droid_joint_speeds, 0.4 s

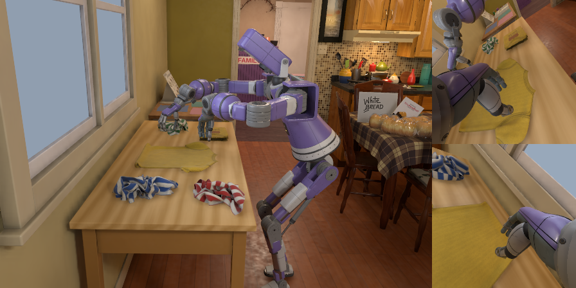R joints 115 42 -87 87 70 -53 26, 642 -132 944, 5 2 -100, 91 42 5, 37, tips 15 21 124, 21 73 125, 4 73 125, -13 74 122. L joints 116 50 -88 113 100 -56 -21, 458 63 953, 1 0 -100, -17 98 0, 46, tips 15 -16 124, 21 -77 125, 4 -77 125, -12 -78 122. Torso joints 392. Base. Camera 638 1744 1450, -13 -95 -30, -99 12 2

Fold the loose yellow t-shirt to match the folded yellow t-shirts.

[0.01, 0.03, 0.00, 0.05, -0.02, -0.01, 0.03, 0.62, 0.000, 0.000, 0.000, 0.000, 0.000, 0.000, 0.000, 0.000, 0.000, 0.000, 0.000, 0.000, 0.01, 0.02, 0.00, 0.04, -0.02, 0.00, 0.03, 0.52, 0.000, 0.000, 0.000, 0.000, 0.000, 0.000, 0.000, 0.000, 0.000, 0.000, 0.000, 0.000, 0.000, 0.175, -0.013, 0.481]
